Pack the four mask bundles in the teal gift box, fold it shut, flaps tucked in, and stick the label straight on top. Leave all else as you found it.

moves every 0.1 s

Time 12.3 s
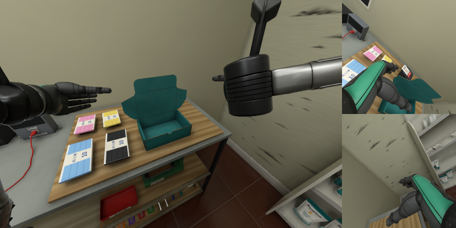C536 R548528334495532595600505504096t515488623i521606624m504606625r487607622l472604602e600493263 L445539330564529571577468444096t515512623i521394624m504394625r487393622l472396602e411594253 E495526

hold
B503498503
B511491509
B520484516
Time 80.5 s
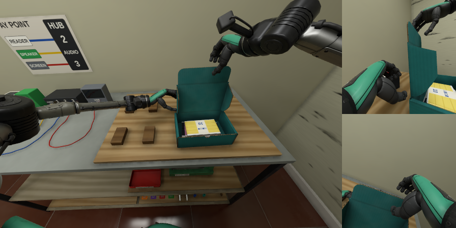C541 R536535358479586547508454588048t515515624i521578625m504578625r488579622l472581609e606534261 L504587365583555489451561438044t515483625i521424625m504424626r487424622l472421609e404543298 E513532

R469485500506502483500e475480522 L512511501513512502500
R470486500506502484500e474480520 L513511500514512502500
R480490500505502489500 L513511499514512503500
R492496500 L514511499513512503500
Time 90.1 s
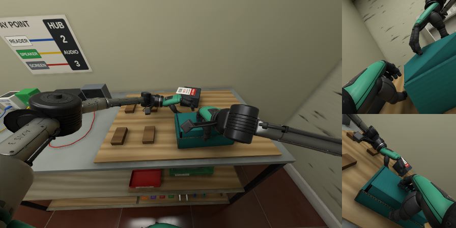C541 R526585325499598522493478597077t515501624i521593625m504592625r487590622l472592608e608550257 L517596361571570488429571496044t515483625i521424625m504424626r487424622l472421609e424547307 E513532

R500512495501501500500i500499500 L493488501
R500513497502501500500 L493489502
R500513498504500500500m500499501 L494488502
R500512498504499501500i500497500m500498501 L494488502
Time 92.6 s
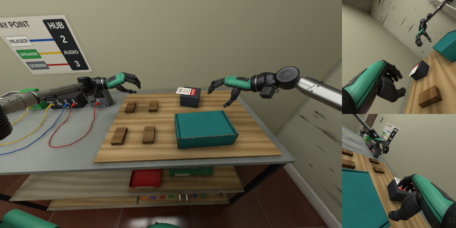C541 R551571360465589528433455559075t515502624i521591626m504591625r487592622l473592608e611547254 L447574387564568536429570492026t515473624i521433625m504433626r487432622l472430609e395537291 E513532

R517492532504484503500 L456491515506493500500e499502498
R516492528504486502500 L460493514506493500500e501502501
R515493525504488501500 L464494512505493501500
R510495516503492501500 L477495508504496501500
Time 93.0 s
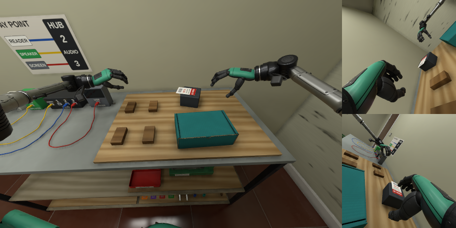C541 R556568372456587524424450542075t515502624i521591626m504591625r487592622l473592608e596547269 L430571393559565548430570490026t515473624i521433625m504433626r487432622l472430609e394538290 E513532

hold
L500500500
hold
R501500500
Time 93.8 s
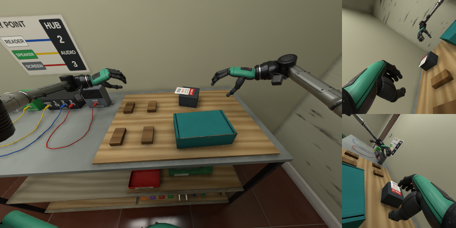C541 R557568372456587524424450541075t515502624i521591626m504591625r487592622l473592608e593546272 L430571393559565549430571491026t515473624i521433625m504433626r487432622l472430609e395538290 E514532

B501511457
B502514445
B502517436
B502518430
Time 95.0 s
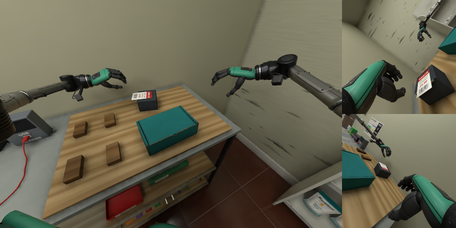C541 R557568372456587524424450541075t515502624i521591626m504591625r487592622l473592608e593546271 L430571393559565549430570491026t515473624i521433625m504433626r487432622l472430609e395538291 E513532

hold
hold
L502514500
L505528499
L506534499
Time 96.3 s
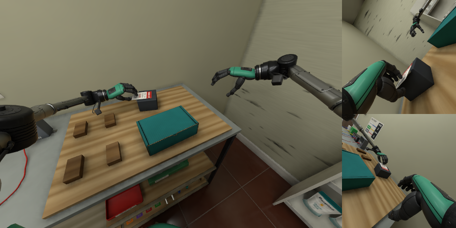C541 R557568372456587524424450541075t515502624i521591626m504591625r487592622l473592608e593546271 L440592394559565549430571490026t515473624i521433625m504433626r487432622l472430609e400547294 E513532

hold
hold
hold
L500499499t500496500i500505500m500506500r500506500l500505500
L500498499
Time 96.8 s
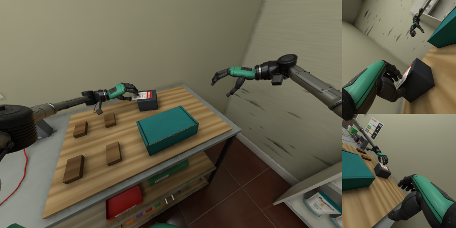C541 R557568372456587524424450541075t515502624i521591626m504591625r487592622l473592608e593546271 L442591394558565549430571490024t515473624i521434625m504434626r487434622l472431609e400547294 E513532

Lt500496500i500505500m500506500r500506500l500506500
L500498500t500497500i500505500m500506500r500506500l500506500
L500498500t500497500i500505500m500506500r500506500l500506500
L500497499500501500500t500497501i500505500m500506500r500506499l500506500
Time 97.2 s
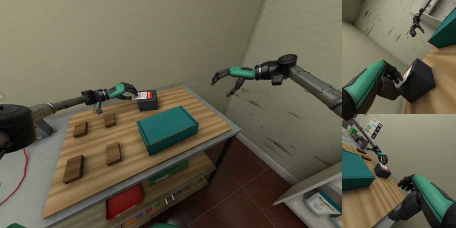C541 R557568372456587524424450541075t515502624i521591626m504591625r487592622l473592608e593546271 L442591394558565549430571490011t515468624i521441626m504442626r487442622l472439609e400547294 E513532

L500497499t500496500i500506500m500506499r500506499l500506500
L501497500t500495500i500506500m500505500r500505500l500506500
L501497500t500494500i500501500
L501497500t500494500i500500499
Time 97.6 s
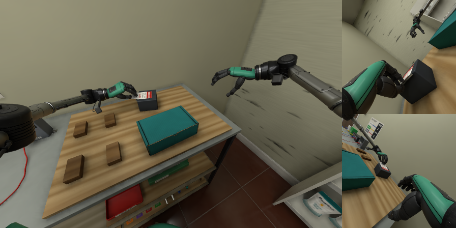C541 R557568372456587524424450541075t515502624i521591626m504591625r487592622l473592608e593546271 L442590394559565549430571491003t515464625i521445626m504448626r487448622l472447610e400546294 E513532

L502497500t501497499i500502499m500502499r500501500
L502497500t501488495i499510497m501505498r500504500l500504500
L502497500t503476489i499517494m501508496
L502497500t504468483i499519491m501510494
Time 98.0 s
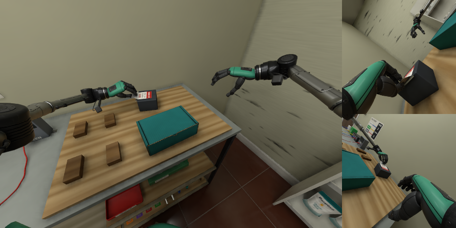C541 R557568372456587524424450541075t515502624i521591626m504591625r487592622l473592608e593546271 L442588394559565549430571491000t515460624i521448625m504450625r487452622l472450610e399546294 E513532

Lm501510494r502506497
Li498517492
hold
Lm499511494
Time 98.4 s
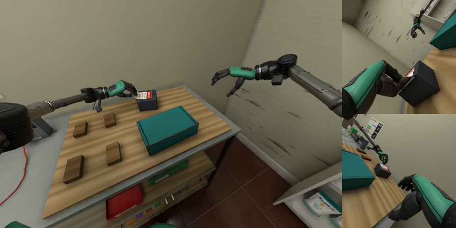C541 R557568372456587524424450541075t515502624i521591626m504591625r487592622l473592608e593546271 L443588394559565549430571491000t516459623i522449625m506450625r488452622l472451610e399546294 E513532

L500500499
L501496499
L502491499500499500500m503509495
L503485499
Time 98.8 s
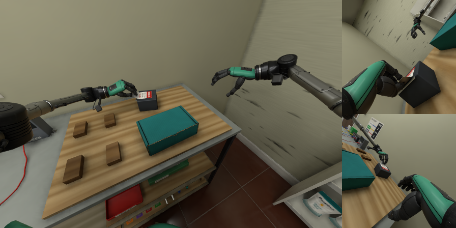C541 R557568372456587524424450541075t515502624i521591626m504591625r487592622l473592608e593546271 L443587394559565549430571491000t516460623i523450625m502451625r488453621l472451610e398545293 E513532

L505482499
L507480499501501501500m502510495r500501500
L508476500502502501500e499485501
L509472501502502501500e500484502
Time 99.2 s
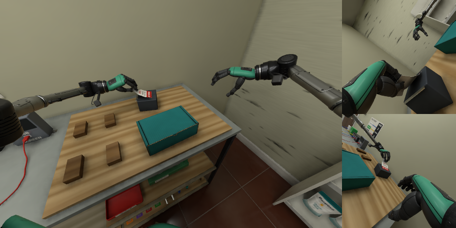C541 R557568372456587524424450541075t515502624i521591626m504591625r487592622l473592608e593546271 L446578394559564549429570493000t516459623i523450625m503450625r488456620l472451610e397540293 E513532

L511469500502502501500t503471485m502511494r500501499e498487500
L514473494501501502500
L518479487501499501500i496518491m503511493
L524487478501497501500
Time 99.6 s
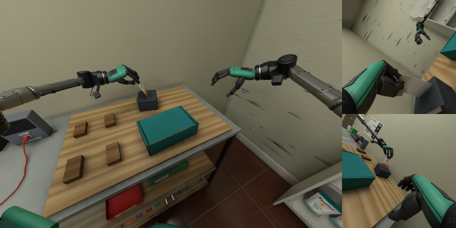C541 R557568372456587524424450541075t515502624i521591626m504591625r487592622l473592608e593546271 L452567392558565550428569495000t515459623i523449625m502450625r488457619l472451610e393535289 E513532

L529495470501495500500
L532499465501494500500
L533500463501494500500
L534501463500494500500
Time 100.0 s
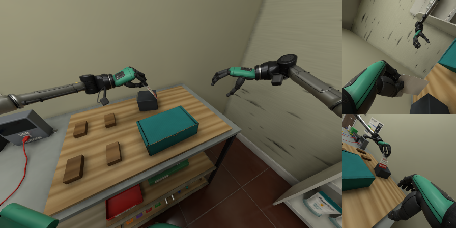C541 R557568372456587524424450541075t515502624i521591626m504591625r487592622l473592608e593546271 L463566381553564555428568490000t515459623i521449625m502451625r488457619l472451610e384535279 E513532

L534503464500494500500
L531502467500495500500
L528501470500495500500
L523501475501496500500
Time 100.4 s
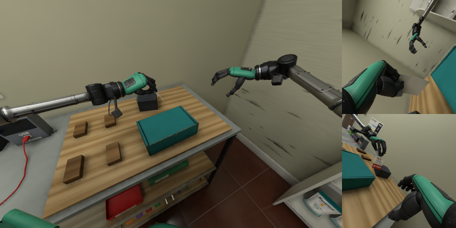C541 R557568372456587524424450541075t515502624i521591626m504591625r487592622l473592608e593546271 L477567366548565560429568484000t515459623i521449625m502451625r488457619l472451610e381538273 E513532

L517502480500497500500
L513502485500498500500t502471486m503511494
L512500488500499500500
L511500488500498500500
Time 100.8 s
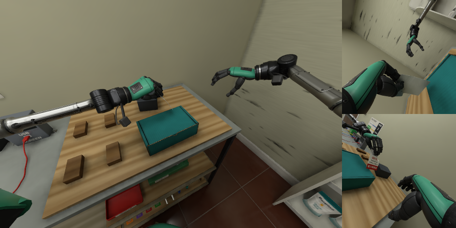C541 R557568372456587524424450541075t515502624i521591626m504591625r487592622l473592608e593546271 L484568357545565562429568480000t515459623i521449625m507450625r488457619l472451610e380544271 E513532

L511500488501498500500i498519490m498509495
L515501484501497500500
L524501475500495500500e507528501
L525503469500494500500m501512493e509531500
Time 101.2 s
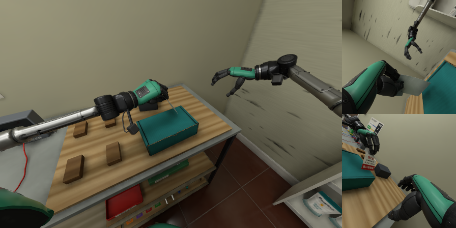C541 R557568372456587524424450541075t515502624i521591626m504591625r487592622l473592608e593546271 L492568350541565564430568477000t514458623i521449625m504450626r488457619l472451610e382553271 E513532

L517506472501495500500
L504508479501497500500
L492512486
L485514490
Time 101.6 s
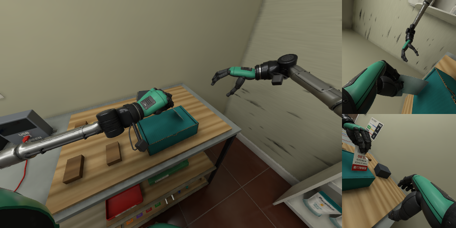C541 R557568372456587524424450541075t515502624i521591626m504591625r487592622l473592608e593546271 L494571341538564567431568474000t514459623i521449625m502450625r488457619l472451610e381559267 E513532

L484515491
L487514492
L489514493
L492511495
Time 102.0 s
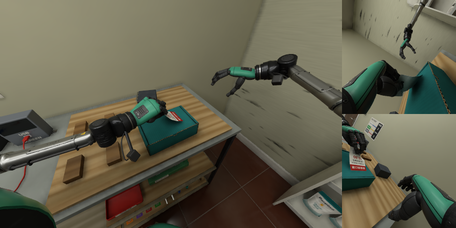C541 R557568372456587524424450541075t515502624i521591626m504591625r487592622l473592608e593546271 L488578337538564567431568474000t514459623i521449625m502450625r488457619l472451610e378556260 E513532

L496506498
hold
Lt504472486i498520490m503513493r500501500
hold
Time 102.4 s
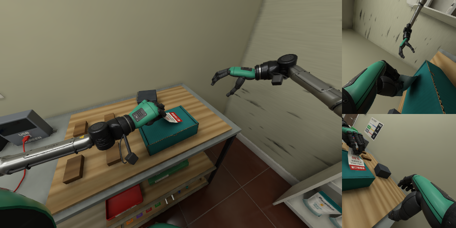C541 R557568372456587524424450541075t515502624i521591626m504591625r487592622l473592608e593546271 L487579337538564567431568474000t514459623i521449625m503450625r488457620l472451610e377556259 E513532

Li498520490m502512493
Lm499510494
L500499500
Lm501512493
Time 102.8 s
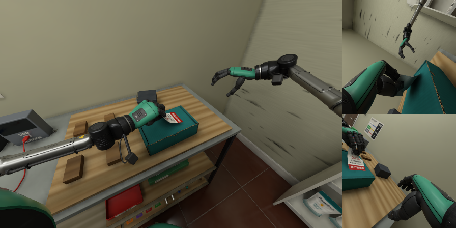C541 R557568372456587524424450541075t515502624i521591626m504591625r487592622l473592608e593546271 L487579337538564567431568474000t515459623i521449625m505449626r488457620l472451610e377556259 E513532

Lt503473486m500511494
hold
Lm496509495
hold
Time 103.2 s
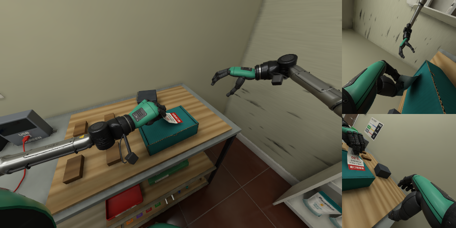C541 R557568372456587524424450541075t515502624i521591626m504591625r487592622l473592608e593546271 L487579337538564567431568474000t515459623i521450625m508450626r488457620l472451610e377556259 E513532

L498500499m498511494
L496501497501500501500t504473487m501513493
L495502496501501501500
L496504497
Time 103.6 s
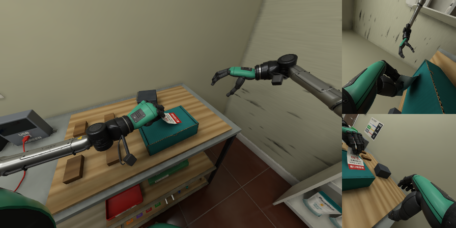C541 R557568372456587524424450541075t515502624i521591626m504591625r487592622l473592608e593546271 L486580336538564567430567475000t514459623i521449625m504449626r488457620l472451610e377555257 E513532

L496506498
L496507498
L497509498500500501500
L498510499499500502500
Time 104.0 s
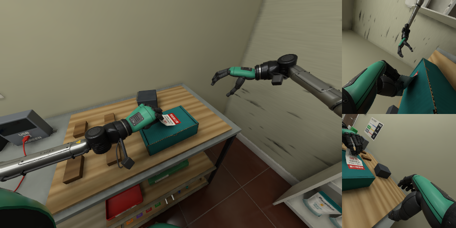C541 R557568372456587524424450541075t515502624i521591626m504591625r487592622l473592608e593546271 L484583335538564567430567475000t514459623i521449625m503450626r488457620l472451610e376557255 E513532

L499509499498500505500
L500507500496500508500
L501505502494499510500
L501503503493499512500
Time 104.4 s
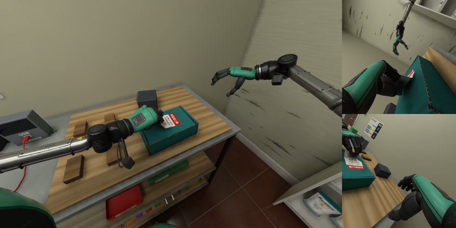C541 R557568372456587524424450541075t515502624i521591626m504591625r487592622l473592608e593546272 L484585335531571564424558472000t514458623i521449625m503448626r488457620l472451610e376550260 E513532

L501502504492499513500t505474487m502515491
L501502503491499515500
L503501502491500516500
L505499501491501517500
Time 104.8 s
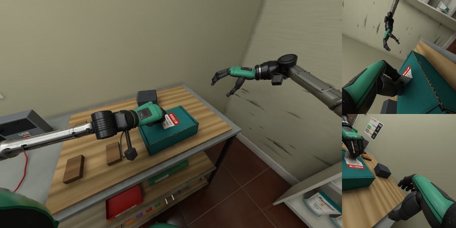C541 R557568372456587524424450541075t515502624i521591626m504591625r487592622l473592608e593546271 L484586336516581556415540466000t514458623i521449625m505449626r488457620l472451610e379552267 E513532

L505499500492501514500
Lt505474487m500514492
hold
L500498499
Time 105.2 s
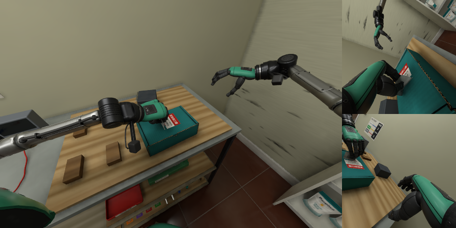C541 R557568372456587524424450541075t515502624i521591626m504591625r487592622l473592608e593546271 L485586336503587549410523464000t515458623i521449625m506449626r488457620l472451610e383556273 E513532

hold
hold
L502502501496500507500t502485494i499511495m499508496
L503503502493500514500t500499500i500501500m500501500
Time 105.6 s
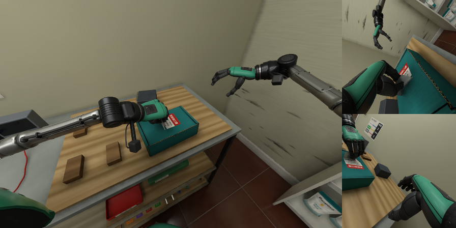C541 R557568372456587524424450541075t515502624i521591626m504591625r487592622l473592608e593546271 L485586336500588547409520464000t515459623i521449625m506449626r488458620l472451610e385557275 E513532

L505503503491499516500t500501500i500499500m500499500r500499500l500499500
L505503503490498516500t500502500i500499500m500499500r500498500l500498500
L505504504485498513500t501503500i500498499m500498499r500497500l500497500
L504504505480497510500t501504500i500498499m501498499r500497500l500497500
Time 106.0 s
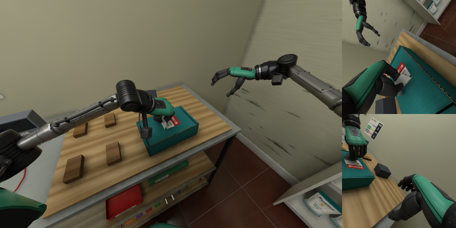C541 R557568372456587524424450541075t515502624i521591626m504591625r487592622l473592608e593546271 L487587337480592532408493462000t514459623i521447625m506446626r488455620l472449609e397562287 E513532

L503504505481496510500t502511501i500489500m500491500r499486501l500491500
L503504503485497511500t502520502i500485500m499487499r499478502l500483500
L503504502489497512500t502529501i500483500m498485499r499476502l499481500
L502505501493497511500t503534500i500483500m498484499r500479501l500481500
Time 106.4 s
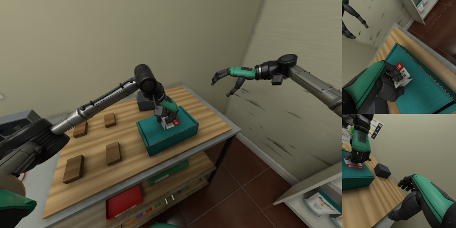C541 R557568372456587524424450541075t515502624i521591626m504591625r487592622l473592608e593546271 L488588337464593509413470462025t515475624i521436624m506433625r487434622l472432610e410562297 E513532

L499505500497498506500t503533497i500474501m499482500l499482500
L496503499500498501500t501529497i500469502m499482502r500488500l501489500
L493505498502497499500t499521497i500467502m499483502l501494499
L493507498502497498500t499496501i500471500m499487502l501497499
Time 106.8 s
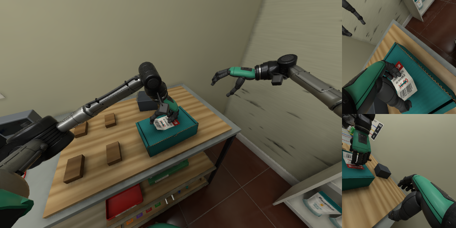C541 R557568372456587524424450541075t515502624i521591626m504591625r487592622l473592608e593547272 L487587337461592508415467459073t518509621i520424623m504418624r487417622l472415610e411561298 E513532

L494508499502498497500t498484503i501472499
L495509500501498497500t498484503i501474499m499493501l500499500
L495509500501498498500t499491501i502474498
L495509500501498499500t499496500m500497500
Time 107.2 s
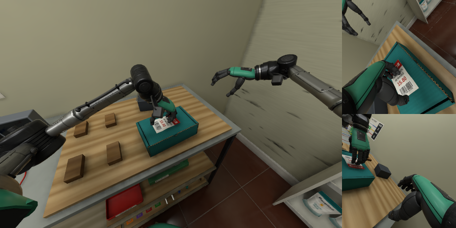C541 R557568372456587524424450541075t515502624i521591626m504591625r487592622l473592608e593547272 L486587336467594510414474457064t516493625i520418624m504411626r487415622l472413609e406562295 E513532

L495510500500498499500i503476498m500501500
L496510500m501505500
L496509501499499501500m500506500
L497510501i503481497
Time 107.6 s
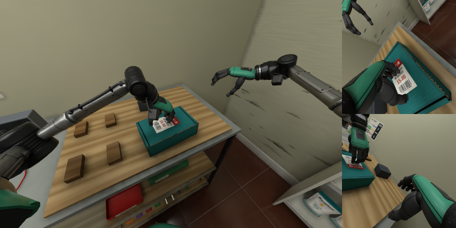C541 R557568372456587524424450541075t515502624i521591626m504591625r487592622l473592608e593547272 L484587335470595511413478455064t515491624i520411625m504413626r487415622l472413609e403561293 E513532

Li503483497
Li503485498m500501500
Li503486498
Li503487498
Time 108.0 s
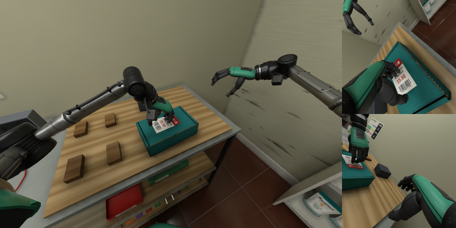C541 R557568372456587524424450541075t515502624i521591626m504591625r487592622l473592608e593547272 L484587335471595512413479455063t515491624i520410625m504415626r487415622l472413609e402561292 E513532

L499508502i504488499
L498501501497498506500i504489499
L499493502496497507500i503491499
L506492505499498503500i502494499
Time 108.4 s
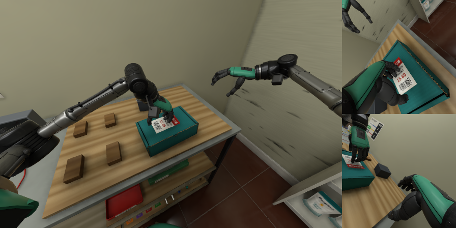C541 R557568372456587524424450541075t515502624i521591626m504591625r487592622l473592608e593546271 L483585334466594508415473454067t515491624i523403625m504415626r487415622l472413609e404560293 E513532

L513495508502499498500i499505500
L515502508504500494500i498512501
L513508507505500492500i498512501
L507512504504500493500
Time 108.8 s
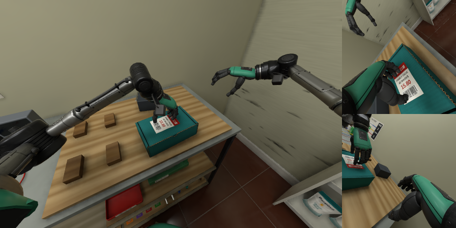C541 R557568372456587524424450541075t515502624i521591626m504591625r487592622l473592608e593546271 L489586338472595512414481452062t515491624i522412625m504415626r487415622l472413609e406562294 E513532

L502512501504500494500
L499509500503500494500
L498508500502500495500
L497508500504500493500i500498500
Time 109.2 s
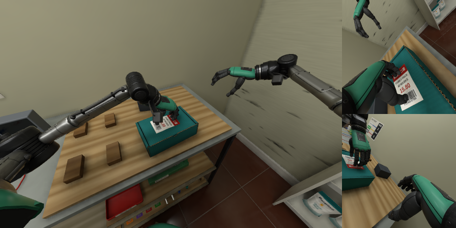C541 R557568372456587524424450541075t515502624i521591626m504591625r487592622l473592608e593546272 L490588339482597517413493451059t515491624i521417625m504415626r487415622l472413609e402564291 E513532

L496507499506500490500
L496505499505500492500
L498503500503500495500i500497500
L499504501i500499500
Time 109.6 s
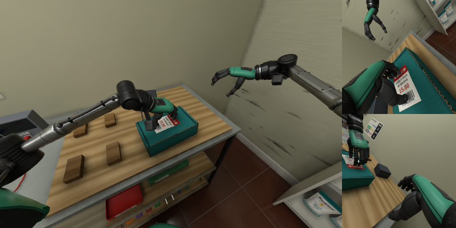C541 R557568372456587524424450541075t515502624i521591626m504591625r487592622l473592608e593546272 L489589338494597525413506451060t514491624i521415625m504415626r487415622l472413609e396564285 E513532

Li500501500
Li500501500
Lt501500501
L499503501
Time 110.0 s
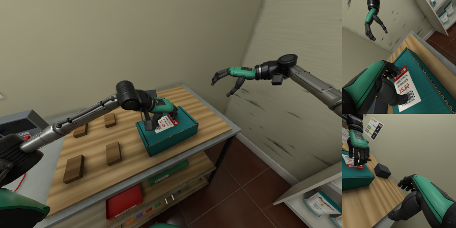C541 R557568372456587524424450541075t515502624i521591626m504591625r487592622l473592608e593546272 L489588338494597524413506451060t514491624i521416625m504415626r487415622l472413609e396564285 E513532

L499493501
L497481501t502500500
L491473501t501500500
L484474501
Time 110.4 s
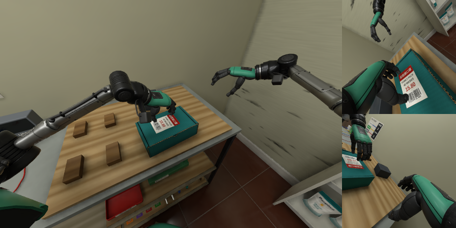C541 R557568372456587524424450541075t515502624i521591626m504591625r487592622l473592608e593546271 L487580339494597525413507452060t516491625i521416625m504415626r487415622l472413609e395562285 E513532

L471478502t499500500
L459482505
L452484506
L449485506
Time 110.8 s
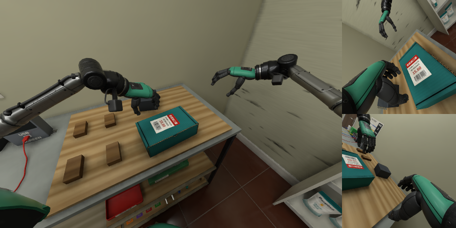C541 R557568372456587524424450541075t515502624i521591626m504591625r487592622l473592608e593546271 L469573341494597525413507452060t515491625i521416625m504415626r487415622l472413609e384552276 E513532

L448485506
L448485506
L448485506
L452486506
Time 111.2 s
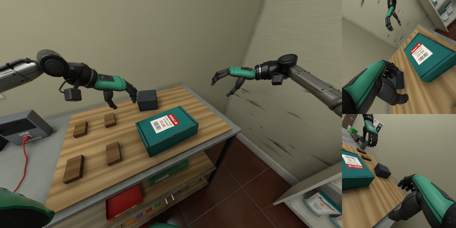C541 R557568372456587524424450541075t515502624i521591626m504591625r487592622l473592608e593546271 L447566344494597525413507452060t515491625i521416625m504415626r487415622l472413609e375534260 E513532

L470491504
hold
L499500501
hold
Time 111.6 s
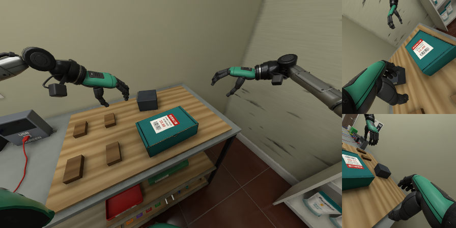C541 R557568372456587524424450541075t515502624i521591626m504591625r487592622l473592608e593546271 L442565344494597525413507451060t515491625i521416625m504415626r487415622l472413609e374527255 E513532

hold
hold
hold
hold
